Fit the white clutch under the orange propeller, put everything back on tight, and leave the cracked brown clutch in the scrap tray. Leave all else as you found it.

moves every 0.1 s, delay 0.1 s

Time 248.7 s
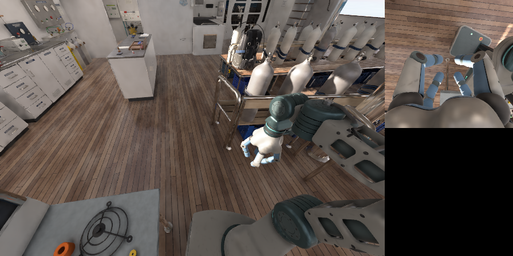C545 R568621325500600500449500414044t500468658i532500658m500531658r469500657e588555255 E509545

B500500527
B500500533
R499500500 B500500538
B500500543
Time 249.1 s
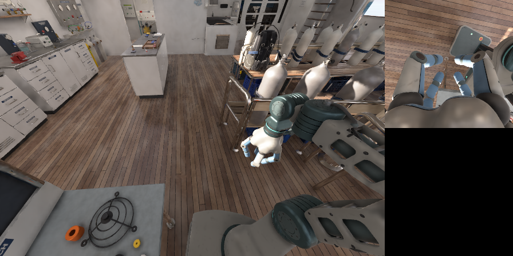C545 R568621325500600500449500414044t500468658i532500658m500531658r469500657e588555255 E509545

B500500548
B500500553
B500500558
B499500562
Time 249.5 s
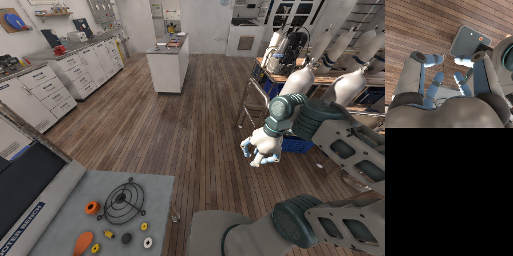C545 R568621325500600500449500414044t500468658i532500658m500531658r469500657e589555254 E509545

B499500565
B500500569
B500500573
B500500576
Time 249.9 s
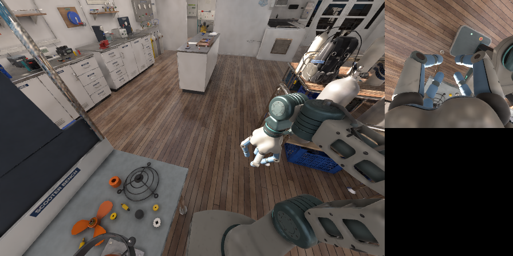C545 R568621325500600500449500414044t500468658i532500658m500531658r469500657e589555254 E509545

R499500500 B500500579
B500500581
B499500582
B499500583
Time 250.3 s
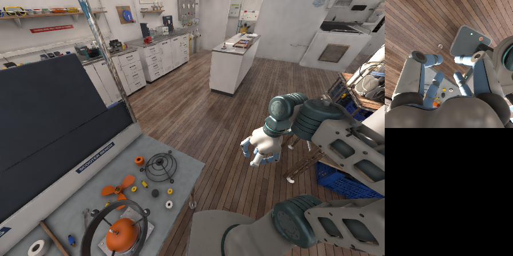C545 R568621325500600500449500414044t500468658i532500658m500531658r469500657e589555254 E509545

B500500585
B500500586
B500500586
B499500585
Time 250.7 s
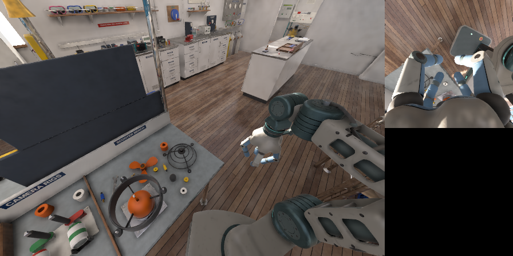C545 R568621325500600500449500414044t500468658i532500658m500531658r469500657e589555254 E509545

B499500584
B500500583
B500500581
B500500579
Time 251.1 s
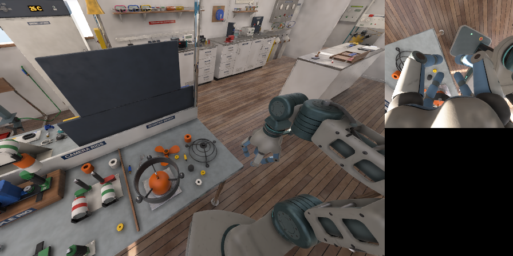C545 R568621325500600500449500414044t500468658i532500658m500531658r469500657e589555254 E509545

B500500576
B500500573
B499500570
B499500566
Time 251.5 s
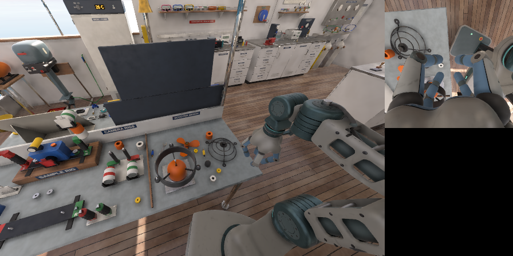C545 R568621325500600500449500414044t500468658i532500658m500531658r469500657e589555254 E509545

B500501562
B500500558
R501500500 B500500553
B500501548
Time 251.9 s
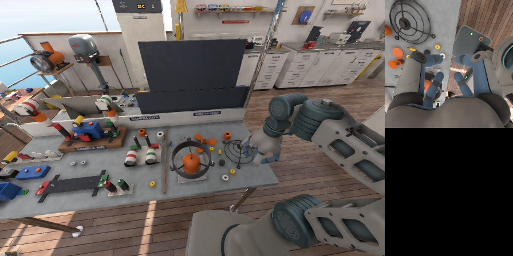C545 R568621325500600500449500414044t500468658i532500658m500531658r469500657e589555254 E509545

B500501543
B500501538
B500501532
B500501526
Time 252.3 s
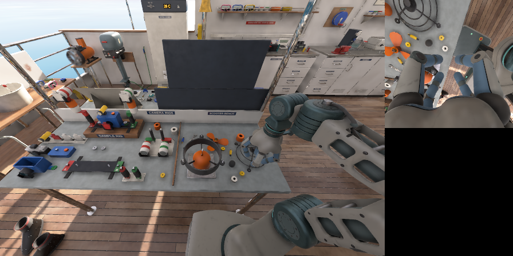C545 R568621325500600500449500414044t500468658i532500658m500531658r469500657e589555255 E509545

B499501520
B499501515
B500501510
R501500500
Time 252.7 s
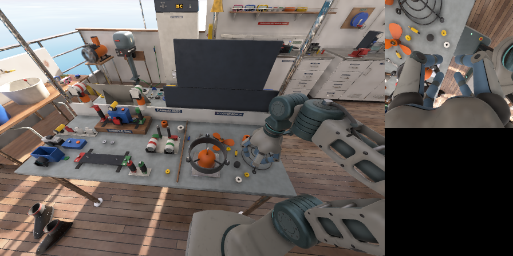C545 R568621325500600500449500414044t500468658i532500658m500531658r469500657e588555255 E509545

hold
hold
hold
hold
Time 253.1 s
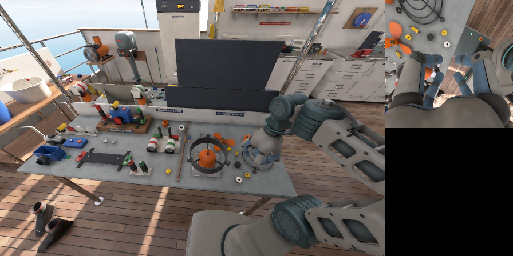C545 R568621325500600500449500414044t500468658i532500658m500531658r469500657e588555255 E509545

R499502501500511500500t500498500i502500500m500502500r498500500 B500500500
R498506501500522500500
R497517503500528500500r498500500
R497529503500530500500
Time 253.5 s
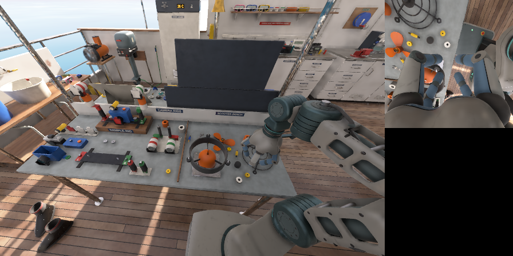C545 R567623325500600500433500426047t500466658i533500658m500533658r467500657e588555256 E509545

R496543504500535500500
R495554505500538500500
R496559504500532500500
R498560502500523500500
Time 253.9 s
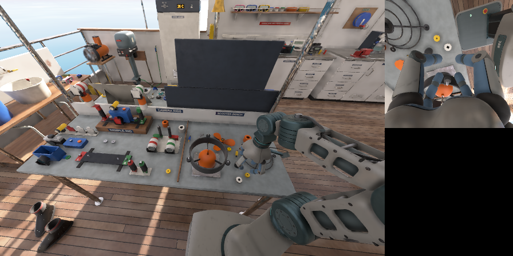C545 R566643327500600499405500468048t500466658i533500658m500533658r467500657e587554261 E509545

R500557500501513500500
R500552500e494501531
R500540499e495504526
R500527498e496505516
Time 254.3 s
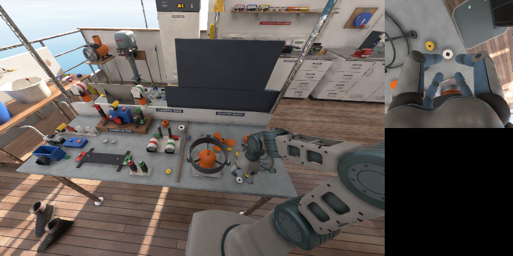C545 R565666327500600499401500484048t500466658i533500658m500533658r466500657e583553274 E509545

R499513501e498503508
Re498502500
R501500499
hold
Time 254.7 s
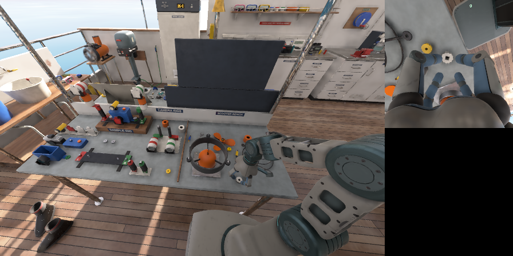C545 R565671327500600500401500484048t500466658i533500658m500533658r467500657e581554279 E509545

hold
R500488500
R500474500
R500460500
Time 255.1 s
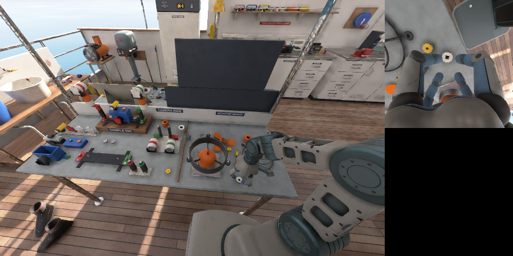C545 R565668327500600500401500484048t500466658i533500658m500533658r467500657e582554277 E509545

R500454501
R502460500501504499500
R503474499502508498500
R504500499502510497500
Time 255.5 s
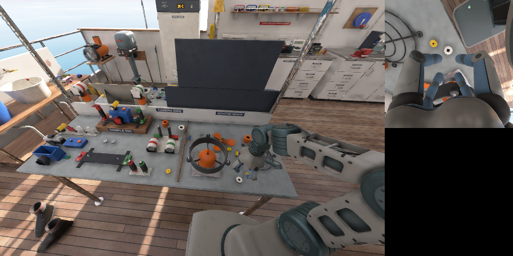C545 R566651327501600502401501487048t500466658i533500658m500533658r467500657e586553266 E509545

R505524499502510497500
R503541500503507497500
R501546500503503497500
R500541500503500497500e486505522
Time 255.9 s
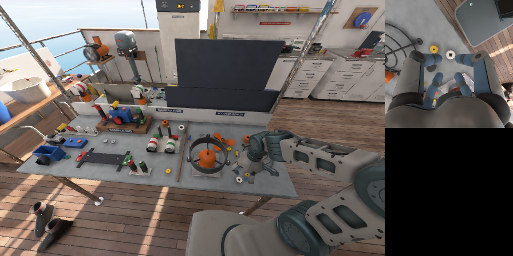C545 R567662327505600505400505499048t500466658i533500658m500533658r466500657e585553268 E509545

R500533500503499497500e487508516
R500528497
R499526500
R499522501e492509513
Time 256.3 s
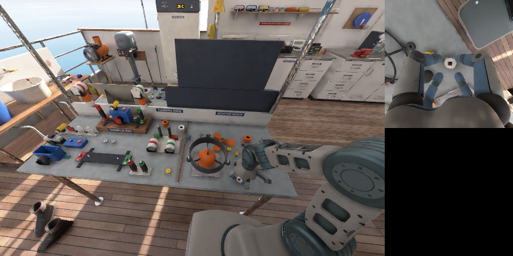C545 R568676327509599508400509499048t500466658i533500658m500533658r466500657e579556277 E509545

R500517500501500500500
R500509499
hold
Rm500501500
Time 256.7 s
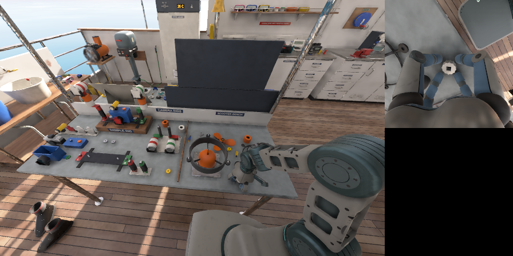C545 R567682326509599508400509499047t500466658i533500658m500533657r466500657e577559282 E509545

hold
Rt500507500i494500500m500494500r506500500
Rt500513499i488500500m500488500r512500500
Rt500513499i488500500m500488500r512500500
Rt500506500i493500500m500495500r507500500
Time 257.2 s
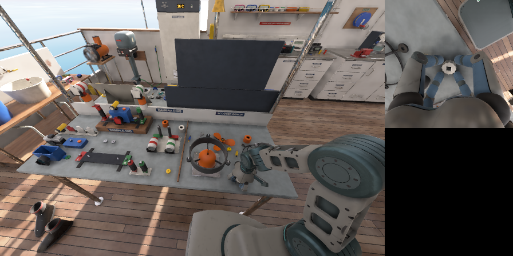C545 R567682327509599509400509499036t500473658i528500658m500528658r472500658e577559282 E509545

Rt500503498i496500498m500495498r505500498
Rt500509495i488500493m500486493r514500493
Rt500514492i480500489m500478488r522500488
Rt500516492i478500488m500476487r523500487
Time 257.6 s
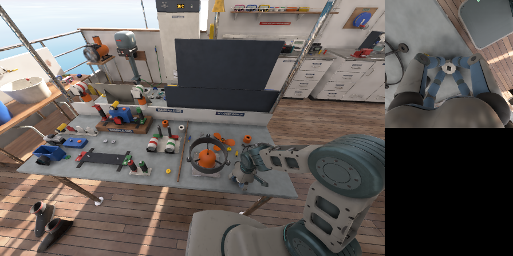C545 R567682327509599509400509499030t500476658i524500658m500525658r475500658e577558282 E509545

Rt500515493r522500488
Ri479500489m500477488
Rr522500489
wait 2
R500489500
R500476500
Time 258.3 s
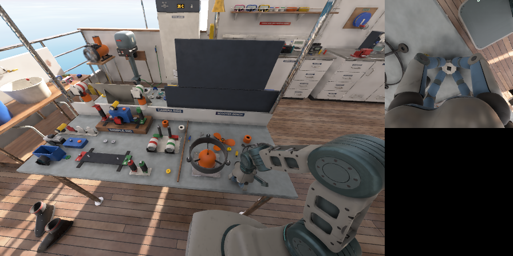C545 R567682327509599509400509499029t500477657i523500657m500524657r476500657e577559282 E509545

R500461500
R500450500
R500441501500502500500
R498439502499504500500
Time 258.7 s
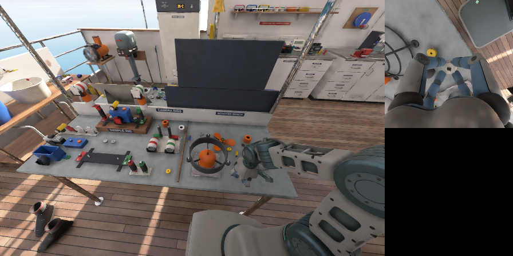C545 R567667326509599509400509499029t500477657i523500657m500524657r476500657e582554270 E509545

R488442507499510500500
R476449515499516500500
R461462523499518500500
R451475529499519500500
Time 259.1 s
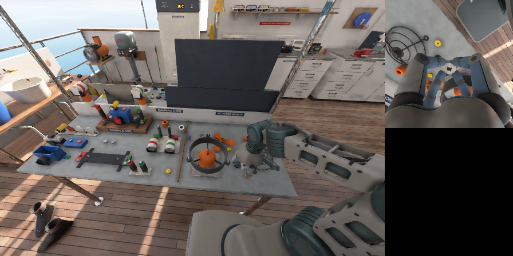C545 R563643330509599508401508513029t500477657i523500657m500524657r476500657e585553264 E509545

R446486533500518500500
R445492533500518500500e463509547
R447497531500517500500
R452500527500516500500
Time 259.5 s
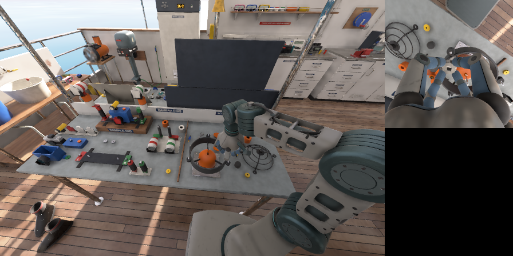C545 R541635342511599504408509538029t500477657i523500657m500524657r476500657e574555282 E509545

R462501522501514500500
R473503516501513500500
R484505510501512500500
R491508507500510500500
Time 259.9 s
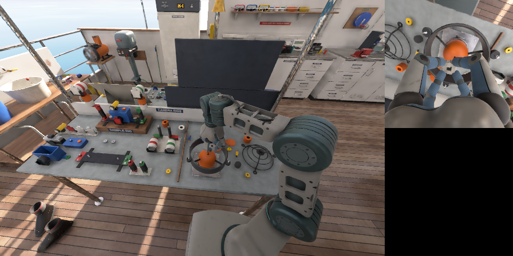C545 R525635351512599502419509557029t500477657i523500657m500524657r476500657e561559295 E509545

R496506503500506501500
hold
hold
hold
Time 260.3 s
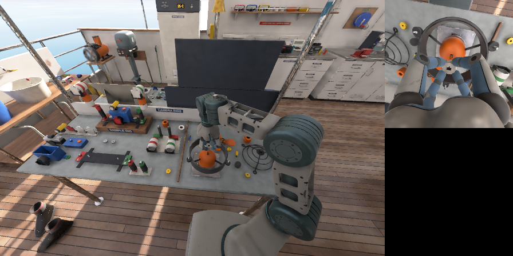C545 R522637353512599500425509565029t500477657i523500657m500524657r476500657e559560298 E509545

R499503500
R499506499
R500508500
R500510500
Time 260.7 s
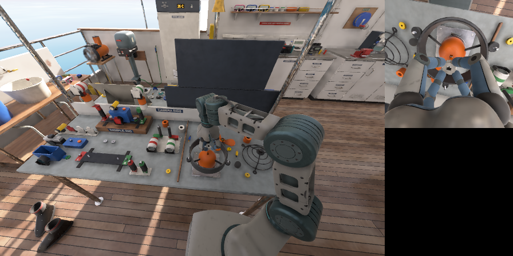C545 R522639353512599501424508565029t500477657i523500657m500524657r476500657e559561298 E509545

R501513500
R500515500
R500516500
R500517500
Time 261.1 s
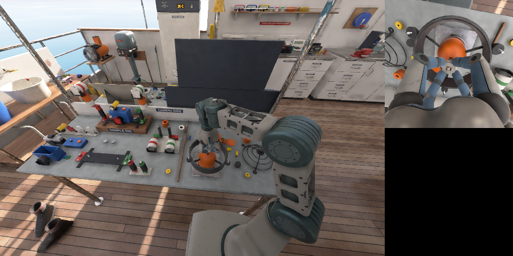C545 R522644353512599501424509565029t500477657i523500657m500524657r476500657e558562299 E509545

R500515500
R500512500
R500510500t500514494i479501490m500476488
R500508500
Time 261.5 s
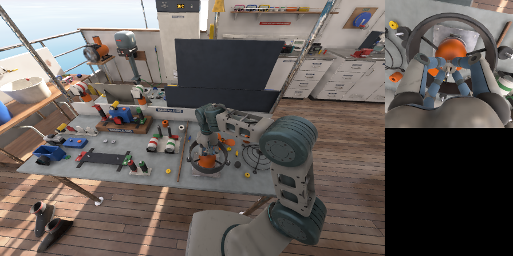C545 R522650353512599501424509565029t500477657i523500657m500524657r476500657e558563300 E509545

R500506500e499506499
R500506500e499506499
R500505500e500502500
R500504500
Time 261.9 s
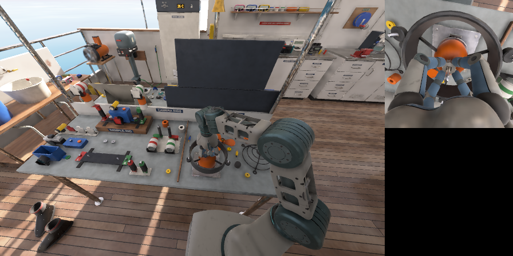C545 R522653353512599501424509565029t500477657i523500657m500524657r476500657e557565300 E509545

hold
R500501500
hold
hold
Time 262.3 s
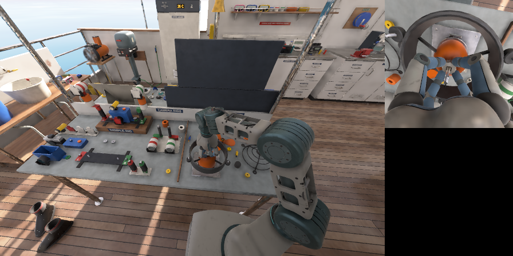C545 R522654353512599501424508565029t500477657i524500657m500524657r476500657e557565300 E509545

R500500500
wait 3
R500500500
hold
hold
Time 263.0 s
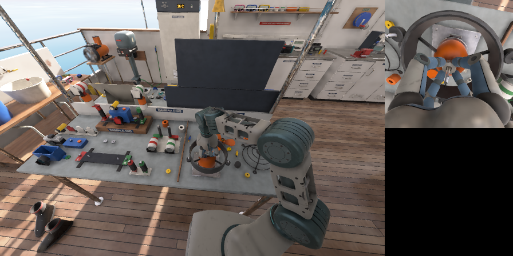C545 R522654353512599501424508565029t500477657i523500657m500524657r476500657e557565300 E509545

hold
Rt500510496i485500493m500483492r516500493
R500501500t500503499i496500498m500495498r505500498
Rt500499500i501500500m500501500r499500500
Rt500497500i503500500m500503500r497500500
Rt500495500i505500500m500505500r495500500
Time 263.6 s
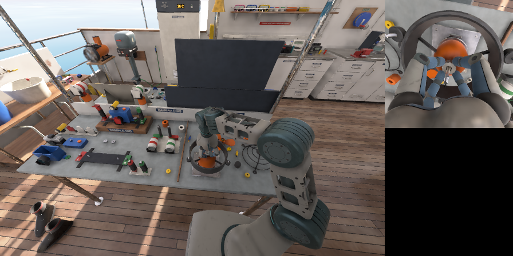C545 R522654353512599501424508565032t500475657i525500657m500526658r474500658e557565300 E509545

R500501500t500492500i508500500m500507500r493500500
Rt500494500i506500500m500505500r495500500
Rt500497500i503500500
hold
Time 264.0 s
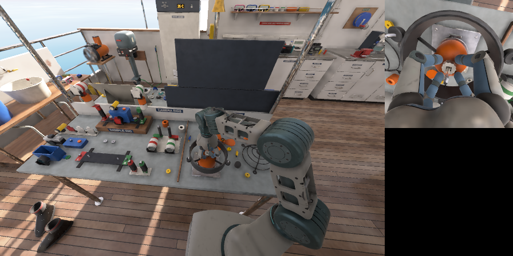C545 R522654353512599501424508565046t500467657i532500657m500533658r467500658e557565300 E509545

hold
R500498500
R500490500
R500480500
R500467500
R499461500500500499500
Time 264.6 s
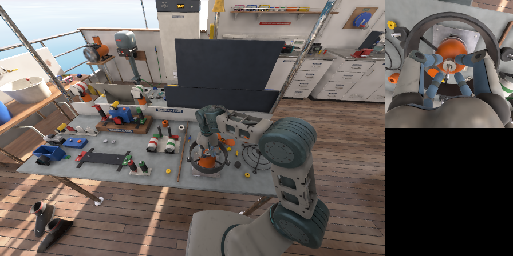C545 R522650353512599501424508565046t500467657i532500657m500533658r467500658e558564299 E509545

R499474500
R499491500
hold
hold
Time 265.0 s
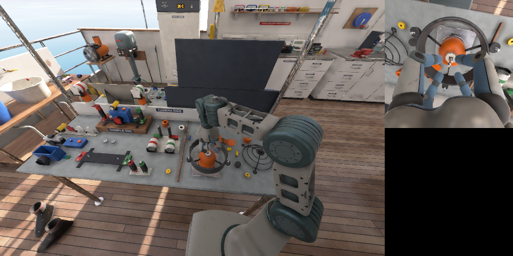C545 R522639353512599501424509565046t500467657i532500657m500533658r467500658e559561298 E509545

R502492503
R505485508500499500500
R513486523500498501500
R522493539500498501500
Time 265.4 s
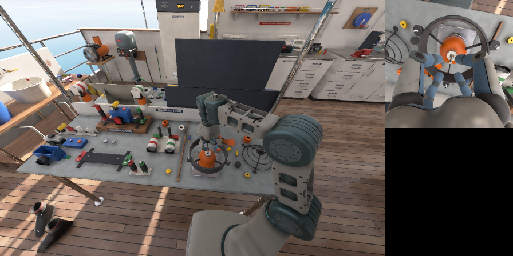C545 R523636354512599501424509564046t500467657i532500657m500533658r467500658e559560299 E509545

R528499553500498502500
R531505559500497504500
R533511561500497505500e508522540
R535517560500498505500e511528543
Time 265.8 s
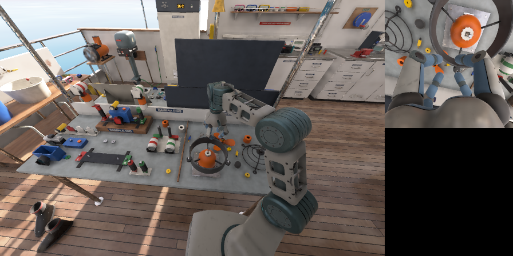C545 R534635374508600500421506562046t500467657i532500657m500533658r467500658e559563310 E509545

R533527557501499504500e512531542
R529537552501498504500
R523544543501498503500
R518546533501498502500
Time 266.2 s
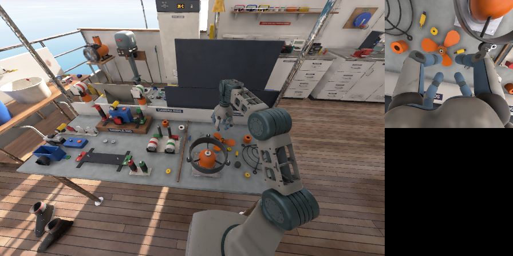C545 R547646398502600499420502559046t500467657i532500657m500533658r467500658e563576329 E509545

R510539520
R504528509501499501500
R500514502
R500505500
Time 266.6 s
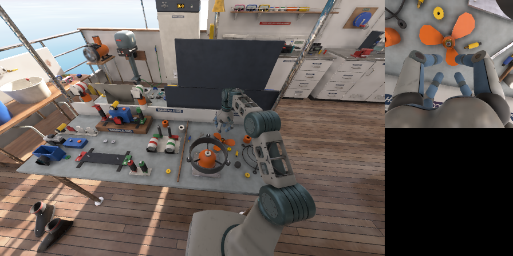C545 R552662408500600499418501558046t500467657i532500657m500533658r467500658e565586338 E509545

hold
hold
R502504490
R504509479
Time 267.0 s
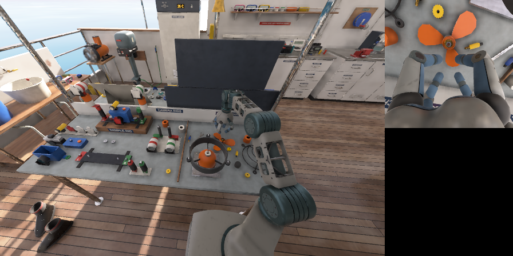C545 R552663408500600500418500557046t500467657i532500657m500533658r467500658e565586338 E509545

R505516473
R504521474e508498482
R502523484
R501521494
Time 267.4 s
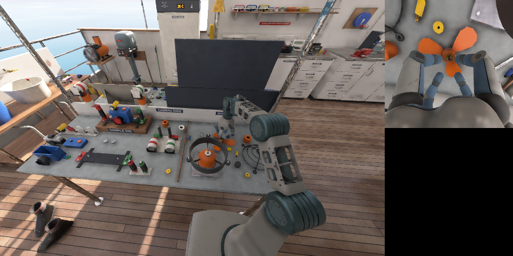C545 R554669398500600500418500558046t500467657i532500657m500533658r467500658e568583331 E509545

R500518500
R500514500
R500507500
R500502500
